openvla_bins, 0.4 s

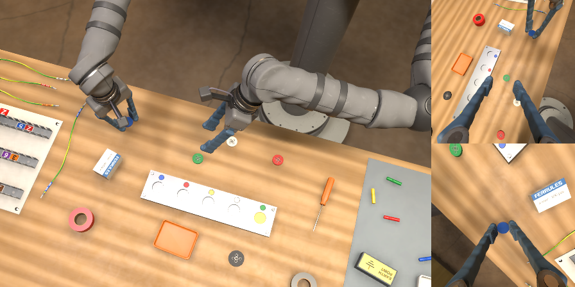R -243 -63 1207, 12 37 92, -75 64 -15, 28. L -15 -18 1077, -47 46 76, 6 -84 54, 50. Camera 1147, -1 -36 -93

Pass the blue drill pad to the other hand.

163 147 110 128 172 159 52 128 128 128 128 128 128 102
